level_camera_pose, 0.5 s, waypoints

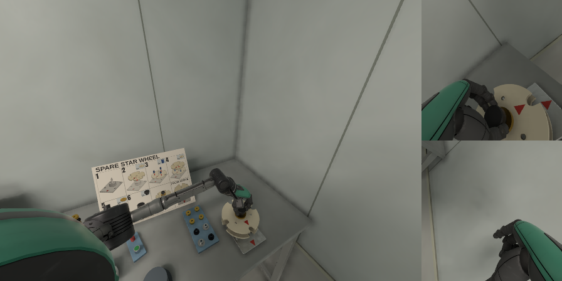R 597 355 -176, 37 93 0, 32 -13 94, 64, tips 15 -7 124, 15 101 125, 6 44 74, -10 41 66, -21 39 60. L 129 534 423, 0 100 0, -90 0 -43, 32, tips 25 -24 124, 23 -71 125, 5 -70 124, -10 -41 58, -21 -40 53. Base. Head 28 25. Camera 1489, 0 43 90, 100 1 0
R649589206537593500532487594064t500500500i500500500m500500500r500500500l500500500 L532633356500600500410500457032t500500500i500500500m500500500r500500500l500500500 B500500500 E500500

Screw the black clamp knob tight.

Rt500499500r500500499 L532634356500600500414500450017t489460483i498521494m501519493r500499498l500498498
